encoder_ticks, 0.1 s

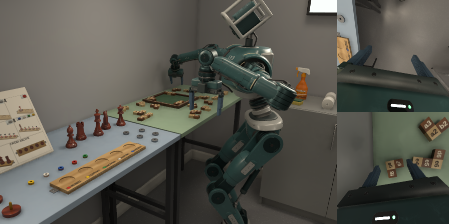R joints 102 72 -123 57 -99 73 94, 408 -711 864, -10 -39 -92, -96 26 -1, 73. L joints 116 102 -92 125 -80 113 -95, 266 439 1013, 0 1 -100, -86 50 0, 110. Torso joints 347. Base. Camera 353 1590 1373, 5 -95 -31, -100 -6 2
3205,2871,648,2694,921,2882,3114,73,3373,3212,1006,3474,1133,3335,965,110,347,0,0,2048

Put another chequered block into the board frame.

3195,2863,646,2683,925,2880,3116,73,3373,3212,1006,3474,1133,3335,965,110,347,0,0,2048
